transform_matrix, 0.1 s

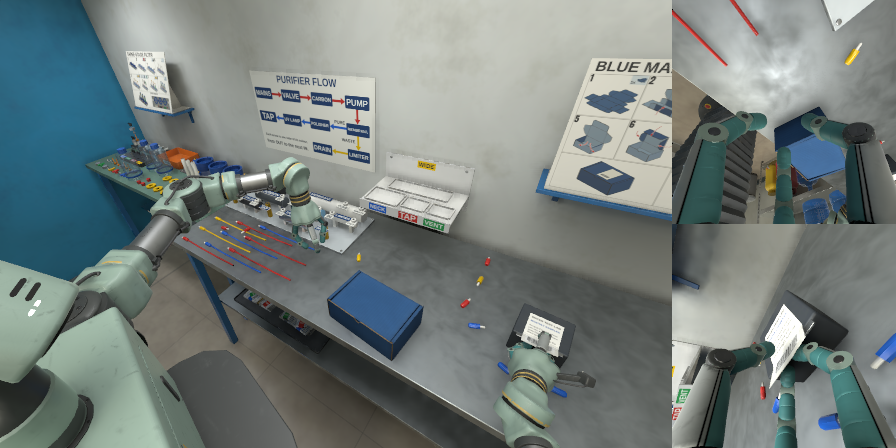R 761 -270 87, 93 13 -34, -34 -4 -94, 23, tips 0 -20 146, 13 9 145, -17 15 147. L 575 336 170, 2 -21 -98, 100 9 0, 46, tips 0 31 146, 27 -15 146, -27 -15 146. Base. Camera 168 -281 784, 51 62 -59, 74 -67 -8
right matrix: 0.137 -0.337 0.932 0.761 -0.991 -0.042 0.130 -0.270 -0.004 -0.941 -0.339 0.087; gripper: 0.023; thumb: 0.000 -0.020 0.146; index: 0.013 0.009 0.145; middle: -0.017 0.015 0.147
left matrix: -0.089 0.996 0.018 0.575 0.974 0.090 -0.208 0.336 -0.209 0.000 -0.978 0.170; gripper: 0.046; thumb: 0.000 0.031 0.146; index: 0.027 -0.015 0.146; middle: -0.027 -0.015 0.146
base: 0.000 0.000 0.000

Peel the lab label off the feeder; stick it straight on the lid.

right matrix: 0.134 -0.339 0.931 0.761 -0.991 -0.042 0.127 -0.272 -0.004 -0.940 -0.342 0.086; gripper: 0.032; thumb: 0.000 -0.021 0.146; index: 0.023 0.012 0.148; middle: -0.021 0.010 0.147
left matrix: -0.088 0.996 0.019 0.575 0.974 0.090 -0.207 0.335 -0.208 0.000 -0.978 0.170; middle: -0.027 -0.016 0.146
